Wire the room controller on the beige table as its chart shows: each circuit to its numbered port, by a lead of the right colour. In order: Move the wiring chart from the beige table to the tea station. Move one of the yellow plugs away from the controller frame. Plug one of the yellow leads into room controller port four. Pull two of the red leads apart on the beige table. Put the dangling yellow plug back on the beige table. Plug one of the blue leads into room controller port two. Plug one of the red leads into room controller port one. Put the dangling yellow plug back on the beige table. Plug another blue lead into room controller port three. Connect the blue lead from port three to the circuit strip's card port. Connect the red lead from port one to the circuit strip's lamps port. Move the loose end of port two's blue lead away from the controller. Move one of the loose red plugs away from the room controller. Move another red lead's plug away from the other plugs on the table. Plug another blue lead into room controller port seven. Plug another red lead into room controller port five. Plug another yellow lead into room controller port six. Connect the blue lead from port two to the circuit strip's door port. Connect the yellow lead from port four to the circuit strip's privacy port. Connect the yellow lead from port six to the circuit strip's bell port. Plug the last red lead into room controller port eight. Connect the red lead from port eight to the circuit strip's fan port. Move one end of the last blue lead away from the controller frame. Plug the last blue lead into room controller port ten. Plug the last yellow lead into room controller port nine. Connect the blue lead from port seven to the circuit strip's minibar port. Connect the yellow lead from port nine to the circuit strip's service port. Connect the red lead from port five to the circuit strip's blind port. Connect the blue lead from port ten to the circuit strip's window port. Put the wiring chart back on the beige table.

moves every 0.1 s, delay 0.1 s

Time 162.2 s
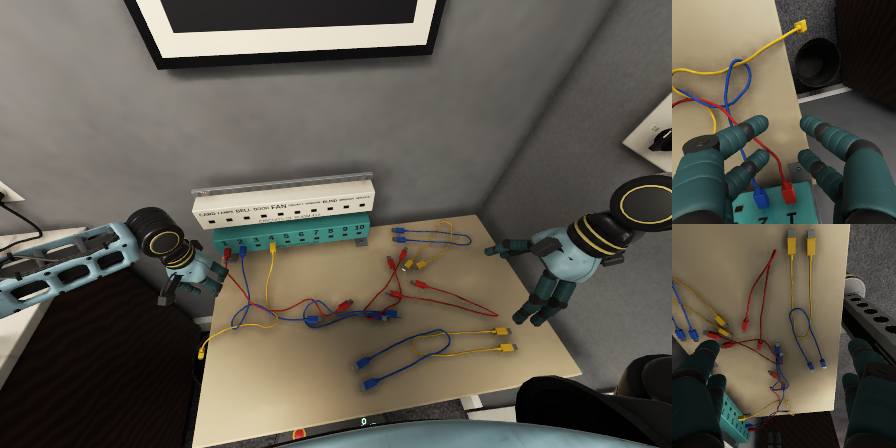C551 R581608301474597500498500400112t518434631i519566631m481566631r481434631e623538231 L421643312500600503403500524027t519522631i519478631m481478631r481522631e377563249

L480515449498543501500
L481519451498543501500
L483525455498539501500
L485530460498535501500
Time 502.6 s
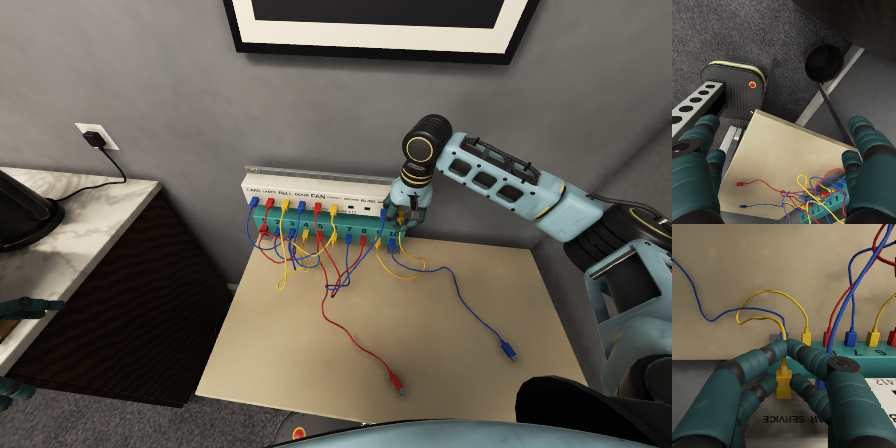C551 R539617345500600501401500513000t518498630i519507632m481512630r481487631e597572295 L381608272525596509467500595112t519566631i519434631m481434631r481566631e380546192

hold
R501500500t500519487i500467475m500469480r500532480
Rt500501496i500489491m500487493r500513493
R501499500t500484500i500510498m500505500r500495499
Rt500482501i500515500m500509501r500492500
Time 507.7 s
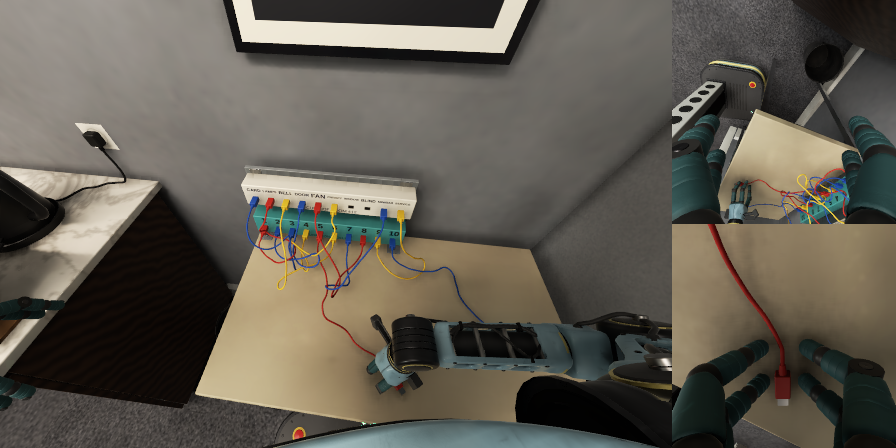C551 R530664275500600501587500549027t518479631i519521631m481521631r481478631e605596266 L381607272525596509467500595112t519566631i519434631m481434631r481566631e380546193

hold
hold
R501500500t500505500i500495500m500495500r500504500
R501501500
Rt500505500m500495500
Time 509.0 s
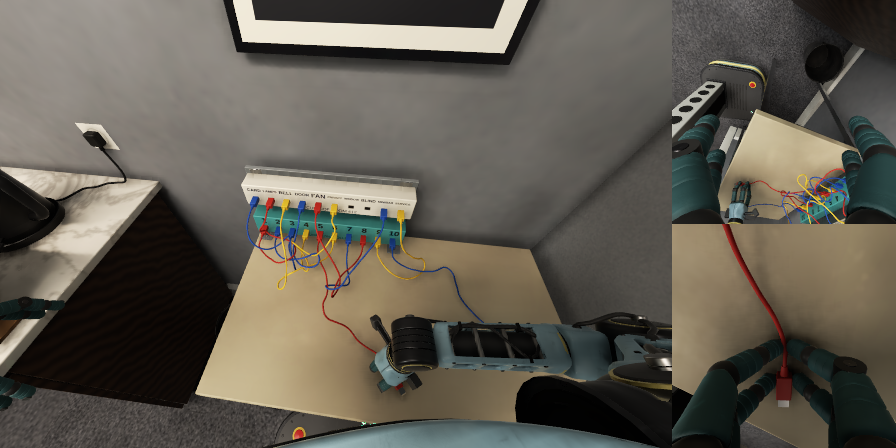C551 R530664275500600501587500549002t518493632i519510632m481515632r481484631e605596267 L381607272525596509467500595112t519566631i519434631m481434631r481566631e380546193

Rt500503499i500497499m500497499r500502500
Rt500513493i500481491m500482492r500518493
Rt500523486i500468480m500468482r500532483
Rt500530480i500460469m500460472r500540473
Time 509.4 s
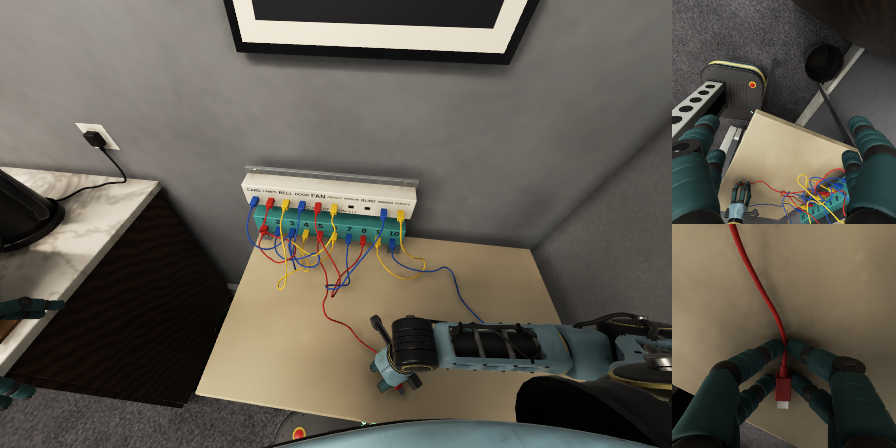C551 R530664275499600501587500549000t518493632i519509632m481513631r481486631e606596267 L381607273525596509467500595112t519566631i519434631m481434631r481566631e380546193

Rt500529480
Ri500461470
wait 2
R502496500
R501488500
R500472501500499500500
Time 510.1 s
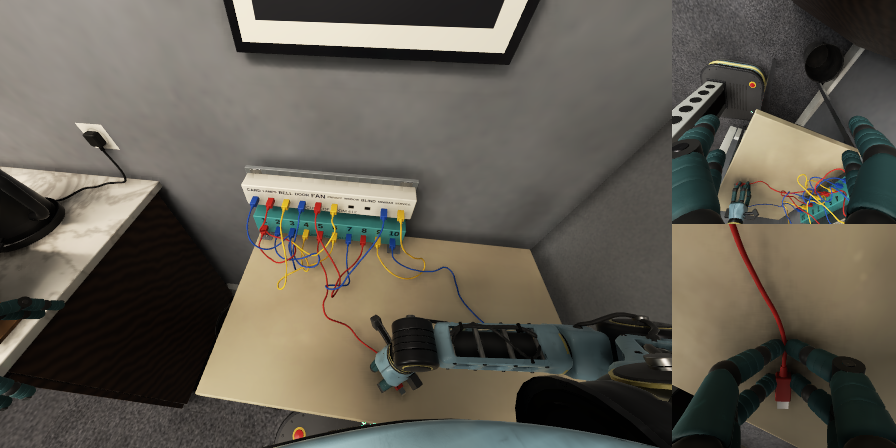C551 R530662275499600501587500549000t518493632i519509631m481512631r481487631e606595267 L381607272525596509467500595112t519566631i519434631m481434631r481566631e380546193

R498459504500496500500
R493455514499488499500
R487460524499478499500
R486467528499469499500
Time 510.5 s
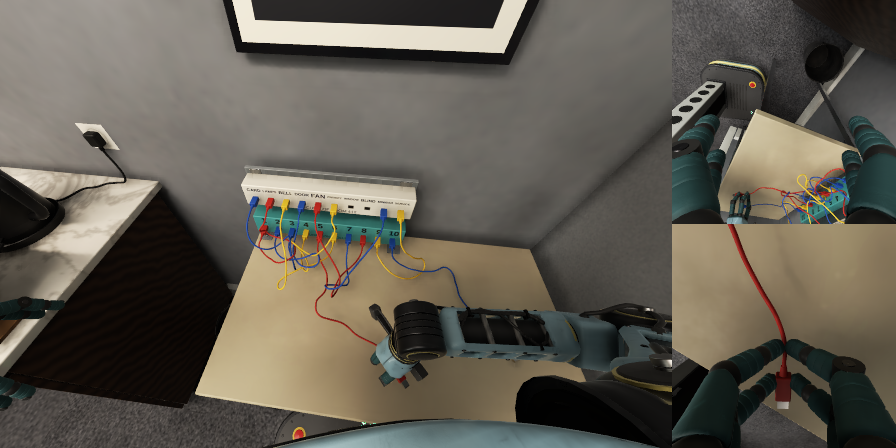C551 R528649279500600500581500559000t518493632i519509631m481512631r481487631e604594272 L381607273525596509467500595112t519566631i519434631m481434631r481566631e380546193

R488471528499463499500e485493530
R491474525500460499500e488489528
R493474524500458499500
R492475525500458499500
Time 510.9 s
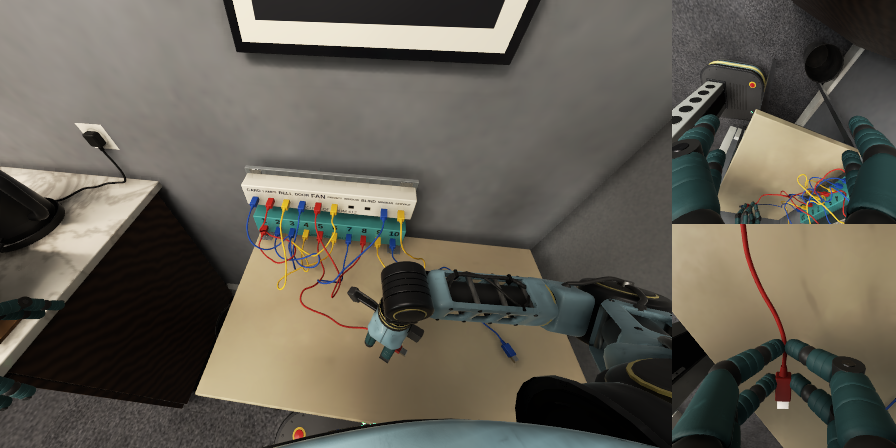C551 R524639288501600500546500589000t519493632i519509631m481512631r481487631e600591281 L381608272525596509467500595112t519566631i519434631m481434631r481566631e380546193

R491475528500458499500
R491475529500458499500
R491474530500458500500
R492474529500458499500
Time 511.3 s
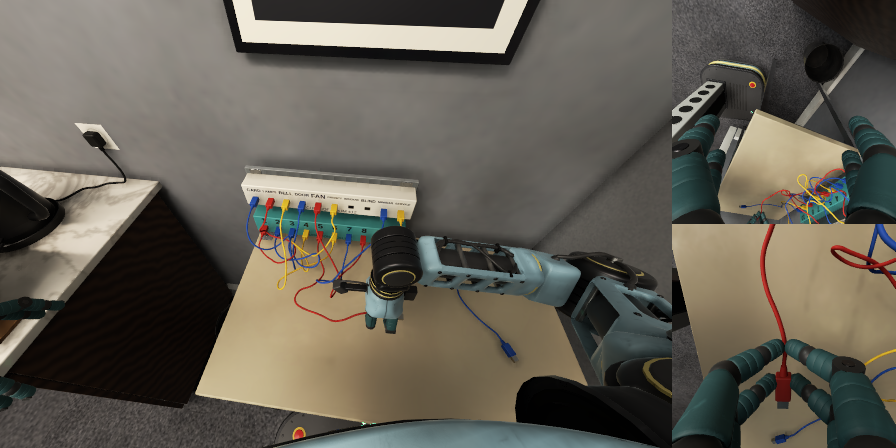C551 R521630298502600500497500600000t519493632i519509631m481512631r481487631e595587289 L381608272525596509467500595112t519566631i519434631m481434631r481566631e380546192

R493474529500458499500
R494475529500458499500e490476521
R495475530500459500500e493471520
R496475531501459500500e494472517
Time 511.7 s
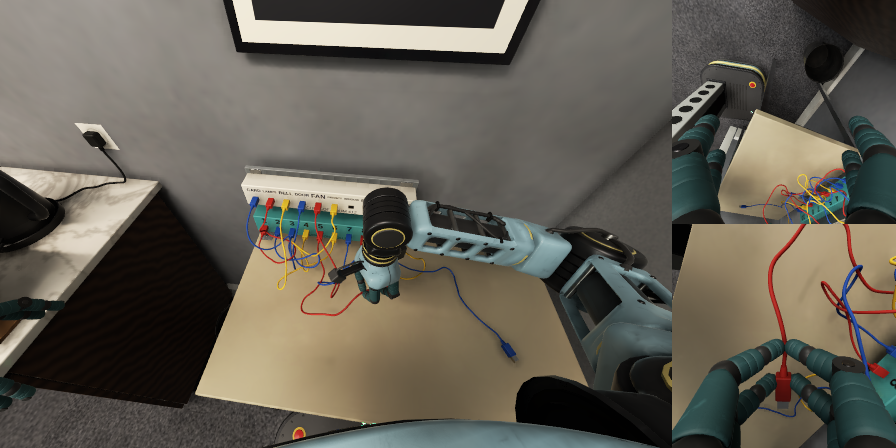C551 R518622308503600501449500586000t519494631i519509631m481512631r481487631e591580296 L381608272525596509467500595112t519566631i519434631m481434631r481566631e380546192

R497475531501459500500
R497475531501458500500
R497476532501458500500
R498477533502459500500
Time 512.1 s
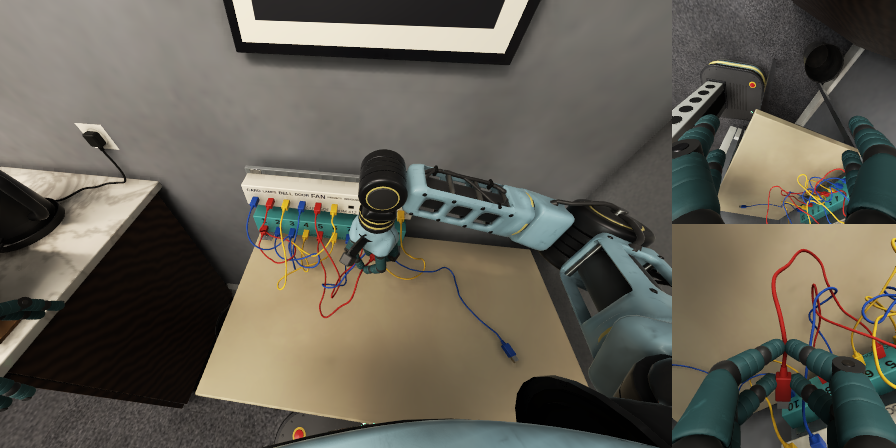C551 R517613320502600503414500551000t519494631i519509631m481512631r481487631e589573300 L381608272525596509467500595112t519566631i519434631m481434631r481566631e380546192

R499481534502462500500
R501492535501471500500
R503505536501482500500
R504517532501491500500
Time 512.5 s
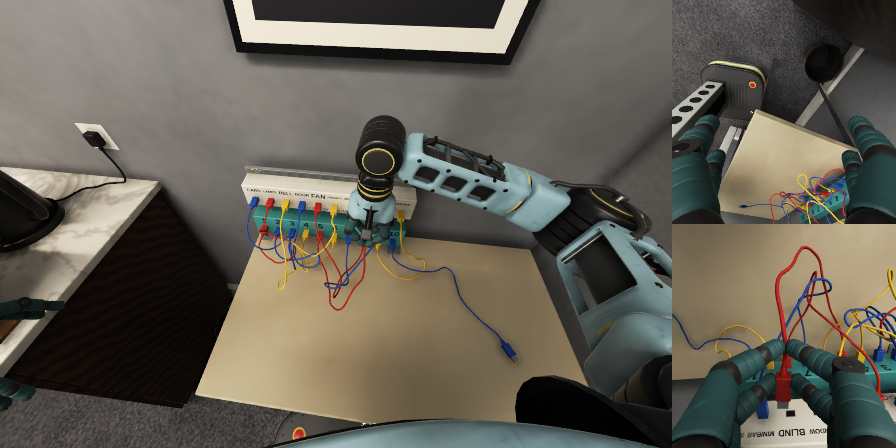C551 R517609332500600504401500516000t519494631i519508631m481512631r481487631e586569303 L381608272525596509467500595112t519566631i519434631m481434631r481566631e380546192

R505524526
R504524517
R503520510
R502512504
